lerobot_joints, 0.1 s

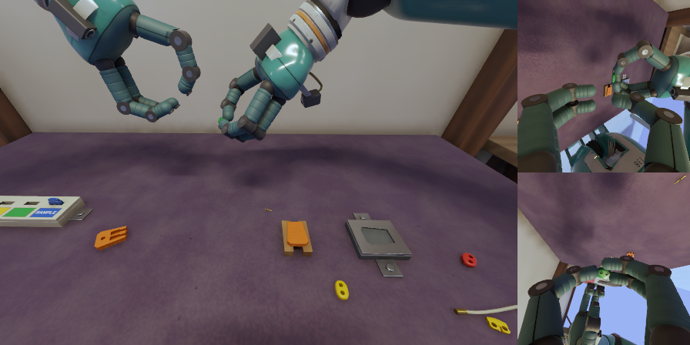R joints 71 40 -57 93 -86 56 34, 479 51 120, 0 70 -71, -93 -26 -25, 8, tips 0 -15 129, 12 6 130, -12 15 131. L joints 81 68 -72 101 -60 53 -53, 471 105 158, -1 -65 -76, -1 -76 65, 19, tips 0 19 129, 12 -18 130, -12 -18 130. Torso joints 473. Base. Head 0 36. Camera 195 1 240, 81 0 -59, 0 -100 0
{"right_j1.pos": 70.6, "right_j2.pos": 40.2, "right_j3.pos": -56.7, "right_j4.pos": 92.9, "right_j5.pos": -85.7, "right_j6.pos": 56.2, "right_j7.pos": 34.5, "right_grip.pos": 6, "right_thumb_x.pos": 0.0, "right_thumb_y.pos": -15.2, "right_thumb_z.pos": 129.4, "right_index_x.pos": 11.5, "right_index_y.pos": 5.5, "right_index_z.pos": 129.8, "right_middle_x.pos": -11.5, "right_middle_y.pos": 14.6, "right_middle_z.pos": 131.0, "left_j1.pos": 80.9, "left_j2.pos": 67.8, "left_j3.pos": -72.1, "left_j4.pos": 101.3, "left_j5.pos": -59.7, "left_j6.pos": 53.1, "left_j7.pos": -52.6, "left_grip.pos": 15, "left_thumb_x.pos": 0.0, "left_thumb_y.pos": 18.8, "left_thumb_z.pos": 129.0, "left_index_x.pos": 11.5, "left_index_y.pos": -17.8, "left_index_z.pos": 130.3, "left_middle_x.pos": -11.5, "left_middle_y.pos": -17.6, "left_middle_z.pos": 130.0, "t1.pos": 472.9, "forward.pos": 0.0, "left.pos": 0.0, "turn_left.pos": 0.0, "pan.pos": 0.0, "tilt.pos": 36.0}

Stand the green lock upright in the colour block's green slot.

{"right_j1.pos": 70.9, "right_j2.pos": 38.9, "right_j3.pos": -57.1, "right_j4.pos": 92.1, "right_j5.pos": -86.0, "right_j6.pos": 56.0, "right_j7.pos": 34.4, "right_grip.pos": 0, "right_thumb_x.pos": 0.0, "right_thumb_y.pos": -12.8, "right_thumb_z.pos": 128.2, "right_index_x.pos": 11.5, "right_index_y.pos": 5.8, "right_index_z.pos": 129.7, "right_middle_x.pos": -11.5, "right_middle_y.pos": 11.3, "right_middle_z.pos": 129.7, "left_j1.pos": 77.7, "left_j2.pos": 64.1, "left_j3.pos": -71.2, "left_j4.pos": 99.3, "left_j5.pos": -58.3, "left_j6.pos": 49.2, "left_j7.pos": -54.4, "left_grip.pos": 15, "left_thumb_x.pos": 0.0, "left_thumb_y.pos": 18.1, "left_thumb_z.pos": 128.7, "left_index_x.pos": 11.5, "left_index_y.pos": -17.3, "left_index_z.pos": 129.9, "left_middle_x.pos": -11.5, "left_middle_y.pos": -17.7, "left_middle_z.pos": 129.7, "t1.pos": 473.0, "forward.pos": 0.0, "left.pos": -0.1, "turn_left.pos": 0.0, "pan.pos": 0.0, "tilt.pos": 35.9}
